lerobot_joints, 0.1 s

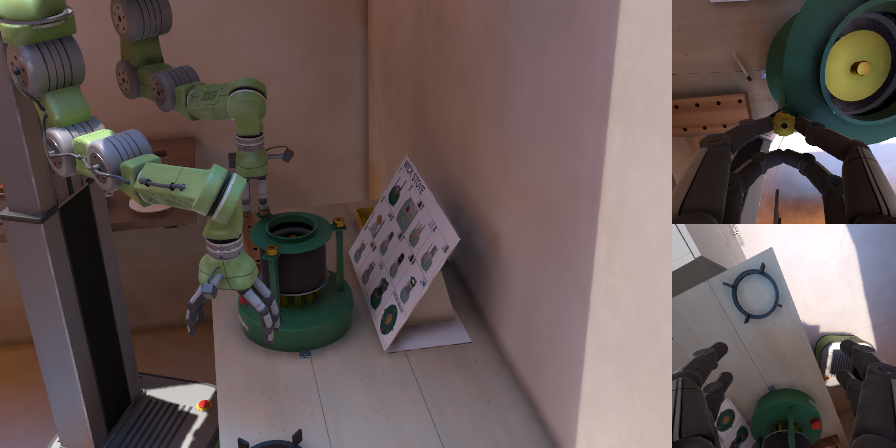R joints 31 24 61 18 133 130 -81, 551 -482 248, 0 0 -100, -100 -5 0, 119, tips 19 -67 146, 18 68 147, -18 67 147, -18 -68 147. L joints -35 -15 97 25 130 135 -84, 434 -54 242, -1 0 -100, 35 -94 0, 17, tips 20 16 145, 18 -17 145, -18 -5 141, -18 5 141. Torso joints 810. Base. Camera 1012 -1473 1034, -23 84 -48, 97 25 -2
{"right_j1.pos": 31.1, "right_j2.pos": 24.4, "right_j3.pos": 61.0, "right_j4.pos": 18.1, "right_j5.pos": 133.3, "right_j6.pos": 129.7, "right_j7.pos": -80.7, "right_grip.pos": 94, "right_thumb_x.pos": 18.8, "right_thumb_y.pos": -67.3, "right_thumb_z.pos": 146.4, "right_index_x.pos": 18.4, "right_index_y.pos": 67.7, "right_index_z.pos": 146.6, "right_middle_x.pos": -18.4, "right_middle_y.pos": 67.3, "right_middle_z.pos": 146.5, "right_ring_x.pos": -18.4, "right_ring_y.pos": -67.8, "right_ring_z.pos": 146.8, "left_j1.pos": -35.2, "left_j2.pos": -15.4, "left_j3.pos": 96.7, "left_j4.pos": 24.9, "left_j5.pos": 130.3, "left_j6.pos": 134.7, "left_j7.pos": -84.2, "left_grip.pos": 14, "left_thumb_x.pos": 19.5, "left_thumb_y.pos": 16.4, "left_thumb_z.pos": 145.3, "left_index_x.pos": 18.4, "left_index_y.pos": -16.9, "left_index_z.pos": 145.5, "left_middle_x.pos": -18.4, "left_middle_y.pos": -5.0, "left_middle_z.pos": 141.1, "left_ring_x.pos": -18.4, "left_ring_y.pos": 4.7, "left_ring_z.pos": 141.5, "t1.pos": 810.5, "forward.pos": 0.0, "left.pos": 0.0, "turn_left.pos": 0.0}

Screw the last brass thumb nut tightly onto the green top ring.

{"right_j1.pos": 31.1, "right_j2.pos": 24.3, "right_j3.pos": 61.1, "right_j4.pos": 18.1, "right_j5.pos": 133.2, "right_j6.pos": 129.7, "right_j7.pos": -80.7, "right_grip.pos": 95, "right_thumb_x.pos": 18.8, "right_thumb_y.pos": -67.3, "right_thumb_z.pos": 146.4, "right_index_x.pos": 18.4, "right_index_y.pos": 67.9, "right_index_z.pos": 146.5, "right_middle_x.pos": -18.4, "right_middle_y.pos": 66.9, "right_middle_z.pos": 146.7, "right_ring_x.pos": -18.4, "right_ring_y.pos": -67.4, "right_ring_z.pos": 147.5, "left_j1.pos": -34.9, "left_j2.pos": -16.8, "left_j3.pos": 97.0, "left_j4.pos": 26.4, "left_j5.pos": 130.0, "left_j6.pos": 134.9, "left_j7.pos": -94.2, "left_grip.pos": 2, "left_thumb_x.pos": 18.8, "left_thumb_y.pos": -10.5, "left_thumb_z.pos": 131.2, "left_index_x.pos": 17.4, "left_index_y.pos": 20.2, "left_index_z.pos": 123.5, "left_middle_x.pos": -18.4, "left_middle_y.pos": 19.7, "left_middle_z.pos": 125.6, "left_ring_x.pos": -18.4, "left_ring_y.pos": -20.1, "left_ring_z.pos": 125.9, "t1.pos": 810.5, "forward.pos": -0.2, "left.pos": 0.1, "turn_left.pos": 0.0}
